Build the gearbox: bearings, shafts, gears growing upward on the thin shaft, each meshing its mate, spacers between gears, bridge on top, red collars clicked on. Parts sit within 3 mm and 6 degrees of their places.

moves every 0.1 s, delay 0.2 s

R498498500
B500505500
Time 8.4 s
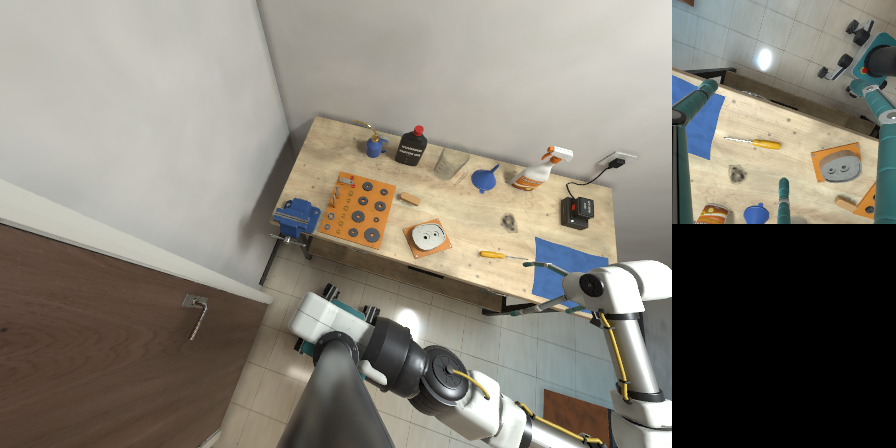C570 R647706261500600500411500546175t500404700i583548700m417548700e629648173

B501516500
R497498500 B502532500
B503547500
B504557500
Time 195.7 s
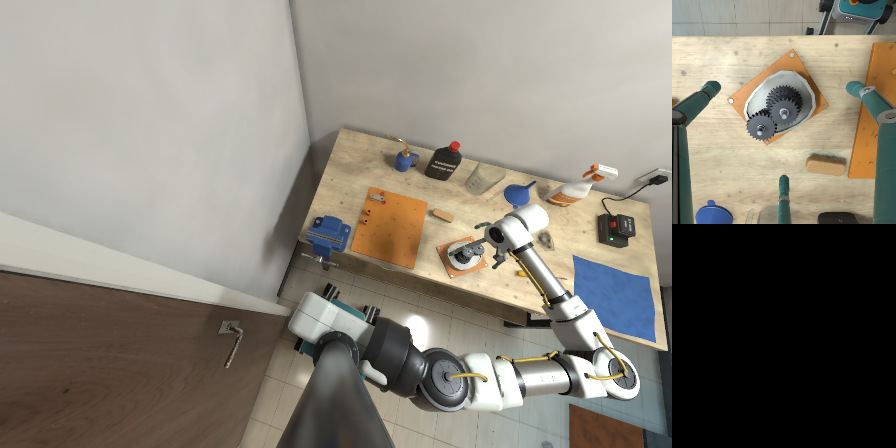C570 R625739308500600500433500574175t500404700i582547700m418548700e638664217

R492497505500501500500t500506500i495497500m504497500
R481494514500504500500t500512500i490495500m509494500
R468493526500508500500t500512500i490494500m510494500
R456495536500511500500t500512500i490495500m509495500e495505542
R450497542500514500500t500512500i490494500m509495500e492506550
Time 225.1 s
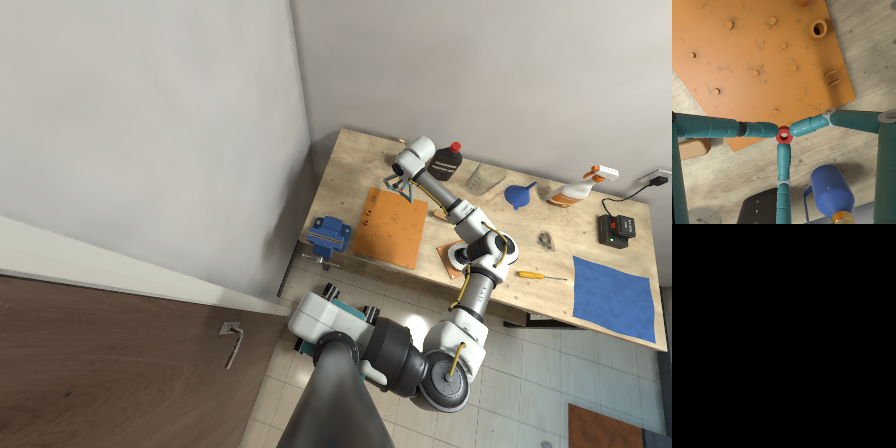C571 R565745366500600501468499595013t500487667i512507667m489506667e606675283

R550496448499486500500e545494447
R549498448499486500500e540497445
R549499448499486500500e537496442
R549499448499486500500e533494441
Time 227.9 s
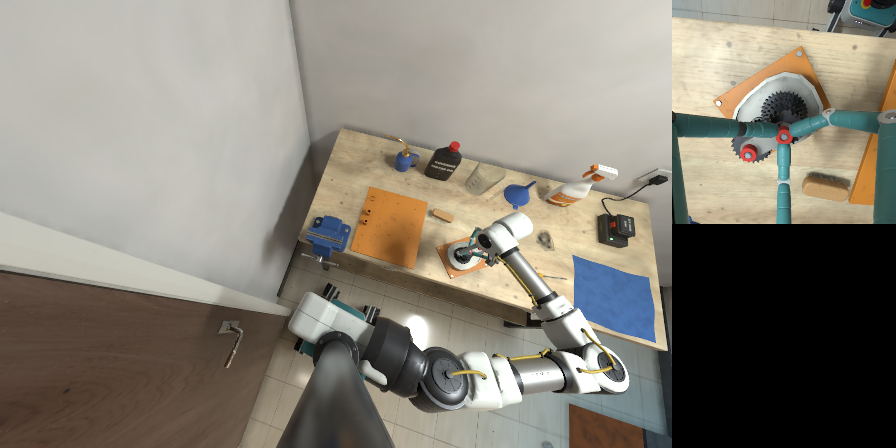C570 R625753308500600500426500567013t500487667i512507667m489507667e638669217

hold
R499498500t500502499i497498499m502498499
R498496500t500501500i499500500m500500501
Rt500499500i501500500m499501501
R498496500t500498500i502501500m499501500
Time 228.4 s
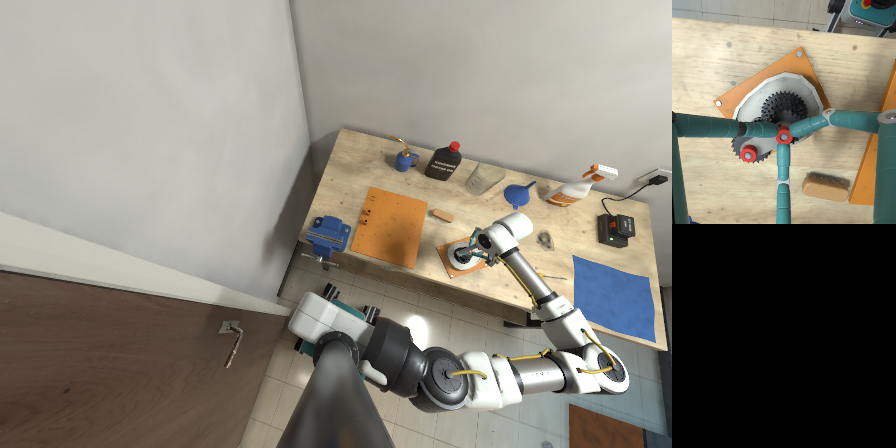C570 R625753308500600500426500567014t500487667i512507667m488506667e638669217

Rt500497499m498501499
Ri502501500
Rt500499500m498501500
hold
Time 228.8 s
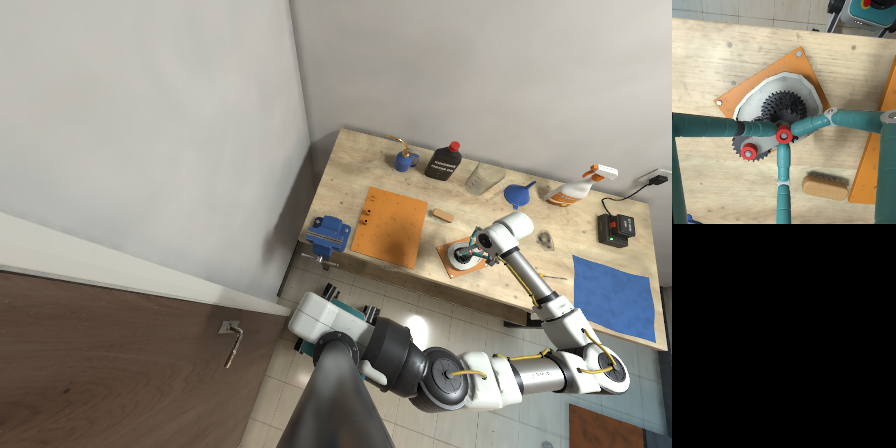C570 R625752308500600500426500567019t500484667i514508668m487507667e638669217

Rt500502501i497498500m502499501
Rt500504500i495497499m504498500
Rt500505500i495497500m505498500
Rt500501500i499500500m505498500
Rt500502499i496498498m504498498
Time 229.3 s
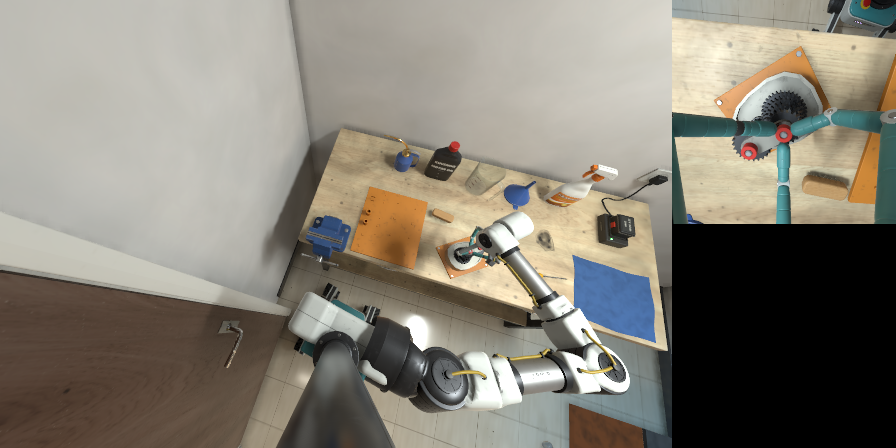C570 R625752308500600500426500567015t500486667i512507668m488507668e638669217

Rt500507495i490494494m509495494
Rt500509494i488493493m510494493
R498501499i489494493
R498503499
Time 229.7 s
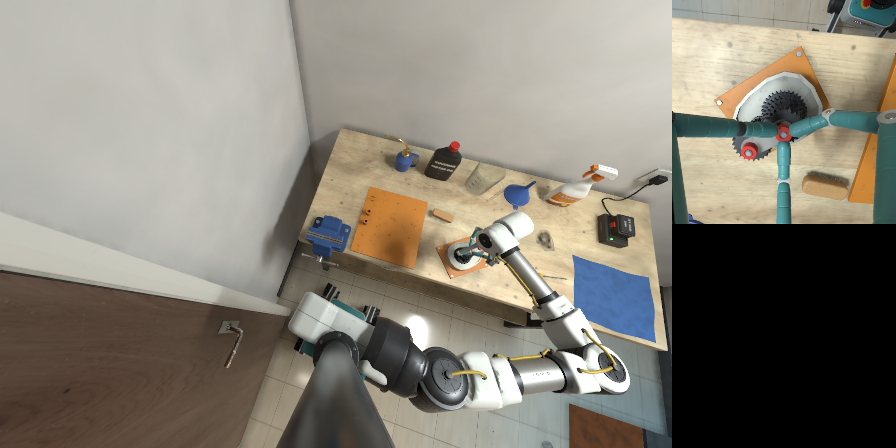C570 R625752308500600500426500567011t500489665i511506667m489506667e638669217

R498506499
R499508499t500507497i488493493m512494493
R499509499t500508497i487492492m513493492
R499510499t500509496i486491491m514492491
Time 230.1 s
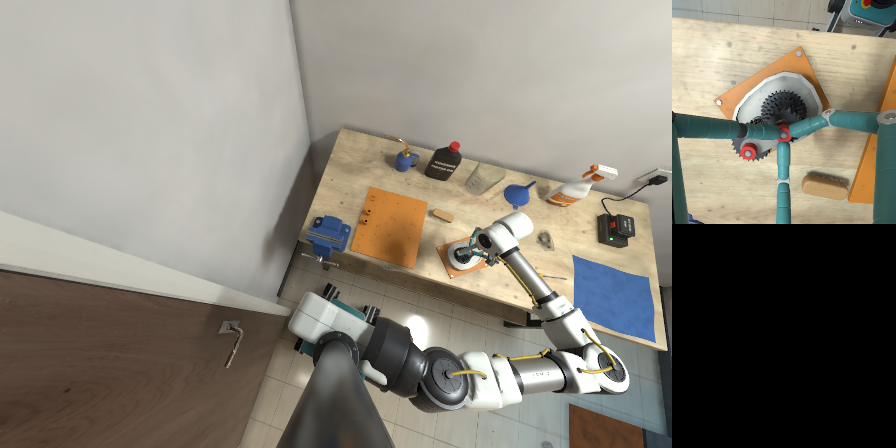C570 R625753308501600500426500567011t500489664i511507667m489506667e638669218

hold
hold
R498506499
R498502499
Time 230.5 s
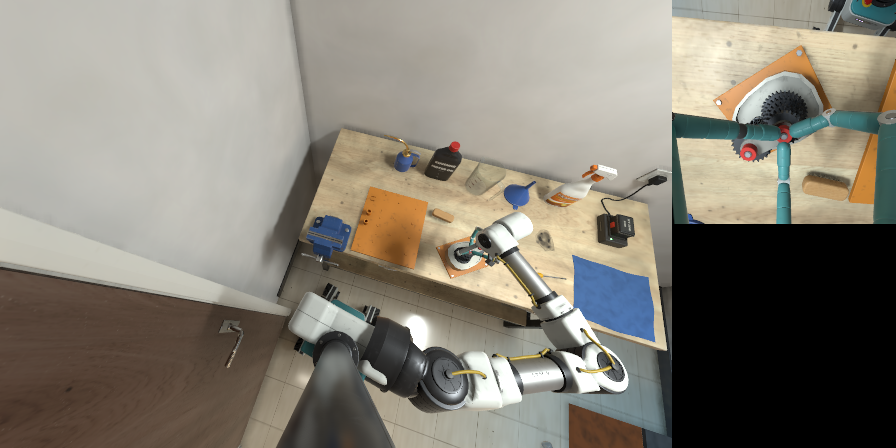C570 R626753309501600501426500567011t500489663i511507666m489506666e639669218

R498499499
R499497499
R498495499
R498494499
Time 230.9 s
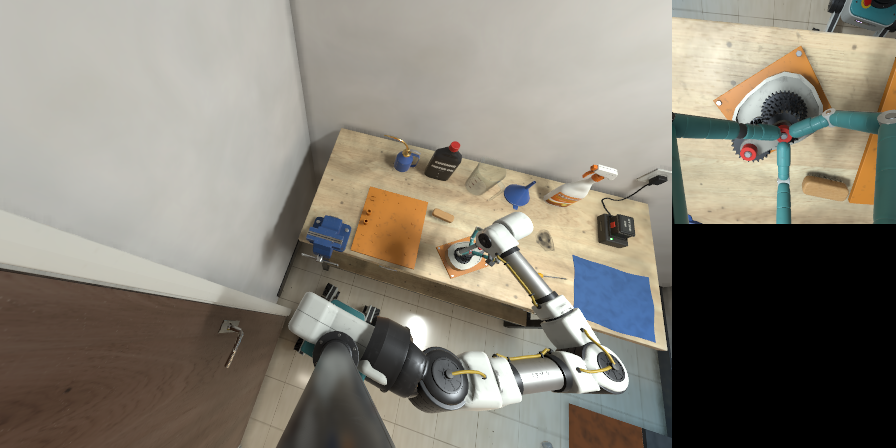C570 R625753308500600500426500567011t500489664i511507667m489506667e638669218

R498494500
hold
Rt500510494i485492491
hold
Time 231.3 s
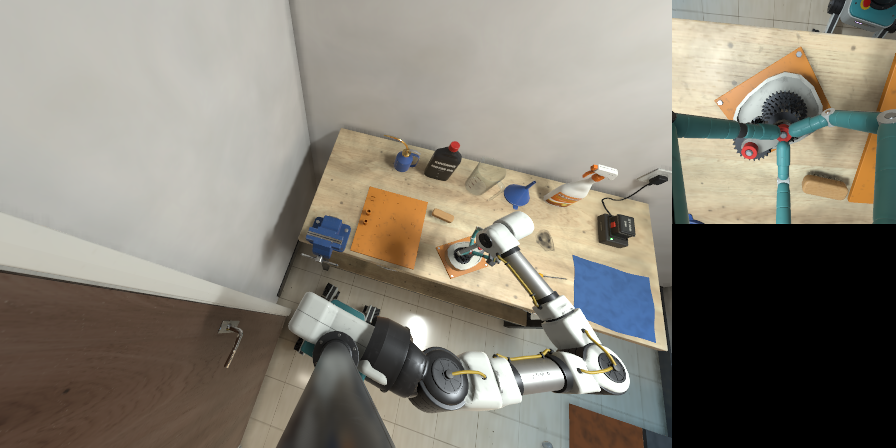C570 R625752308500600500426500567011t500489665i511506667m489505667e638669217

hold
R498500500
R498502499
hold
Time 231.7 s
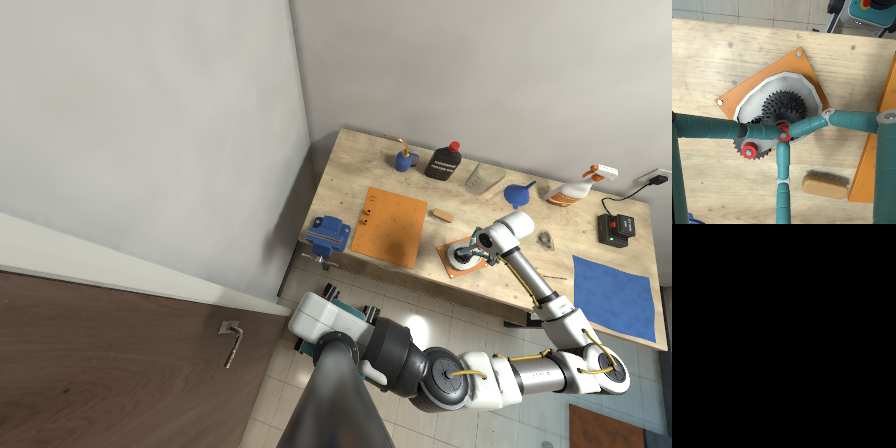C570 R624752308500600500426500567011t500489665i511506667m489505667e638669217

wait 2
Rt500505497i492496496m507496496
Rt500500501i499500500m501500500
R499500500t500499500i501500500m499500500
Rt500498500i502501500m499501500
Rt500497500i502501500m498501500
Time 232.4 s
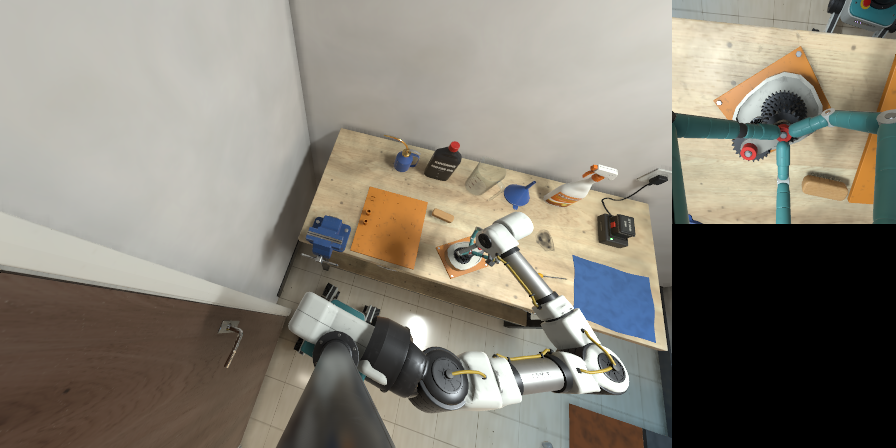C570 R625752308500600500426500567012t500489665i511507667m488506667e638669217

Rt500496500i503502500m497502500
Rt500495500i503502500m497502500
hold
Rt500498501i502501500m498502500
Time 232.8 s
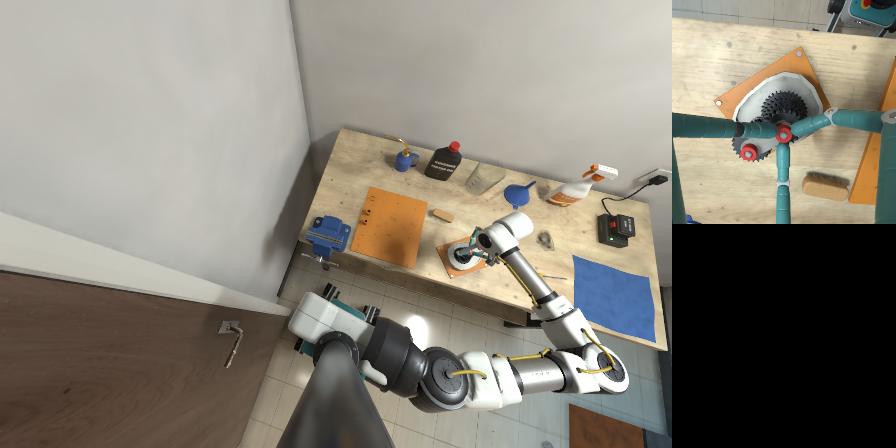C570 R625753308500600500426500567020t500484664i515509667m485508667e638669217

Rt500499502
Rt500499502
Rt500499502
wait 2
R498489499t500494500i505503500m495503500
R498478499t500488501i510506501m490506501
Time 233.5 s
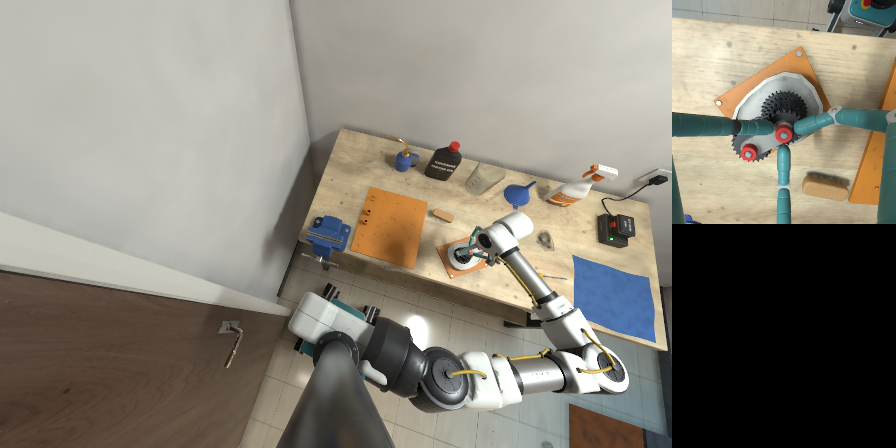C570 R625753308500600500426500567025t500481667i517510667m484509667e638669217

R498460499t500486515i514508516m486508516
R496447497t500487528i510506527m490506527
R489440490
R481443481t500495513i504502513m496503513
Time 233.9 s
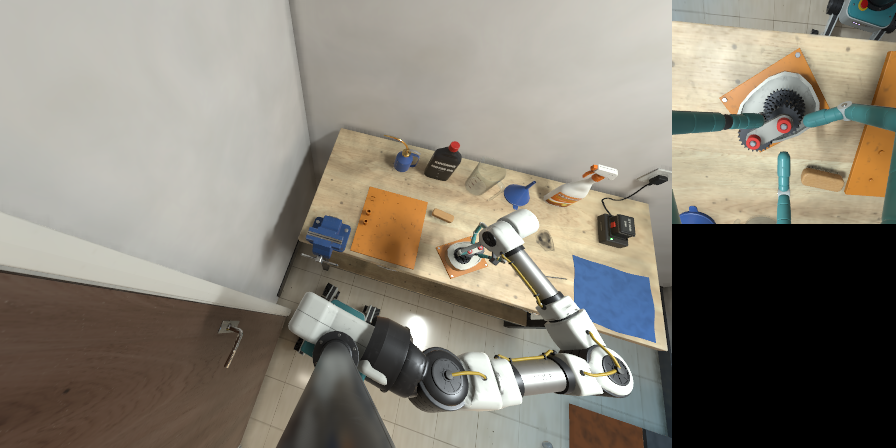C570 R624742307500600500426500567059t500465684i532518684m469518684e638666216

R476456475t500497504m497502505e501483481
R477471475e501485479
R484485482e500491486
R491494491
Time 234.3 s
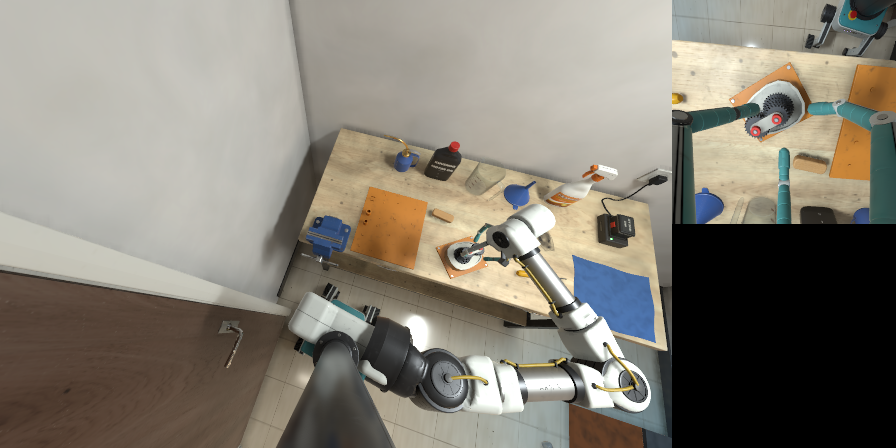C570 R618727301501600501426500567069t500459697i536520697m464521697e639660211

hold
hold
hold
hold
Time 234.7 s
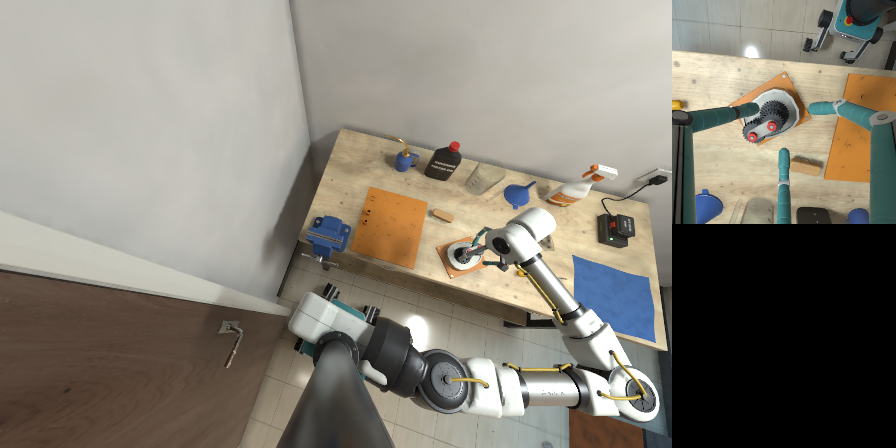C570 R617725298500600500426500567070t500459697i536520697m464521697e639659210

hold
hold
hold
hold
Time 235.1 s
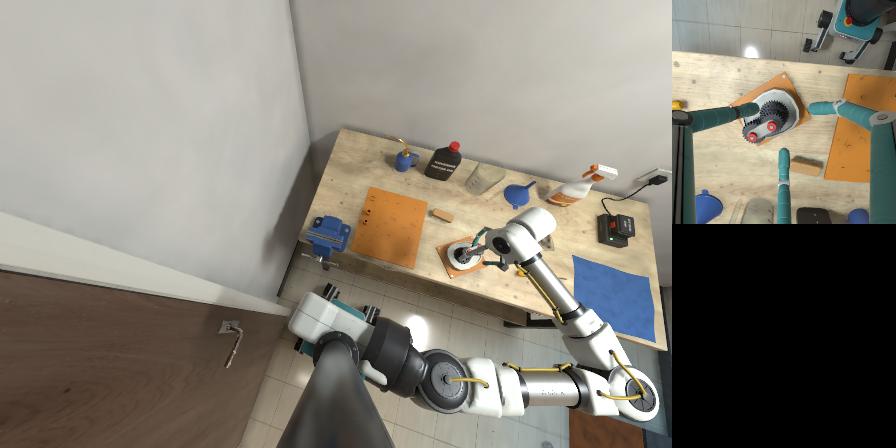C570 R617725298500600500426500567070t500459697i536520697m464521697e639659210

hold
hold
hold
hold
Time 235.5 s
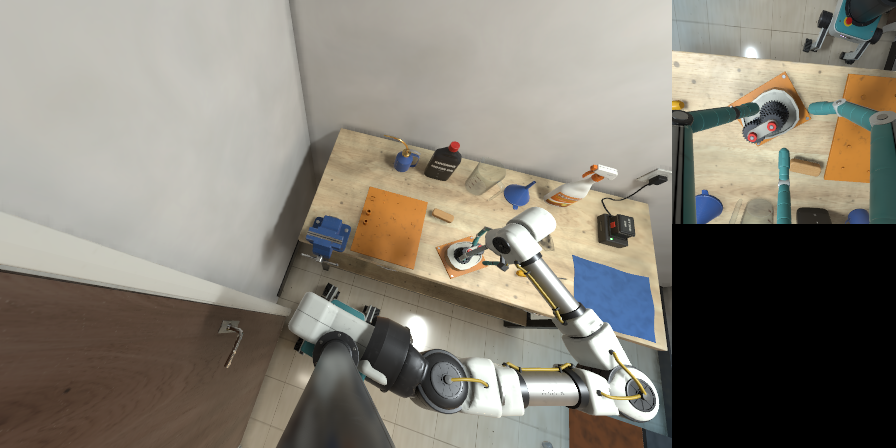C570 R617725298500600500426500567070t500459697i536520697m464521697e639659210

done
